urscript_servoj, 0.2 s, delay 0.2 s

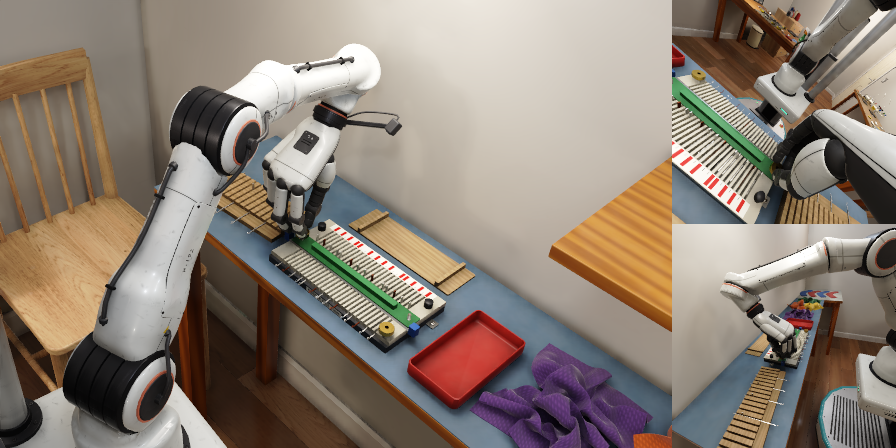R joints -22 33 74 -48 141 135, 518 190 62, 0 1 -100, -98 -21 0, 6, tips 21 52 176, 34 81 178, 9 78 175, -14 57 94, -30 56 84. Torso joints 340. Base. Camera -182 -648 936, 53 57 -62, 77 -63 8
servoj([-0.3803, 0.5737, 1.2921, -0.8340, 2.4629, 2.3549])
rq_move(243)
set_thumb([0.021, 0.052, 0.176])
set_index([0.034, 0.081, 0.178])
set_middle([0.009, 0.078, 0.175])
set_ring([-0.014, 0.057, 0.094])
set_little([-0.030, 0.056, 0.084])
set_torso([0.340])
set_base([0.000, 0.000, 0.0000])

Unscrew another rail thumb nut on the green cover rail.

servoj([-0.5716, 0.4524, 1.4876, -1.1121, 2.1986, 1.8296])
rq_move(237)
set_thumb([0.021, 0.051, 0.177])
set_index([0.033, 0.081, 0.178])
set_middle([0.009, 0.084, 0.180])
set_base([0.000, 0.000, -0.0003])
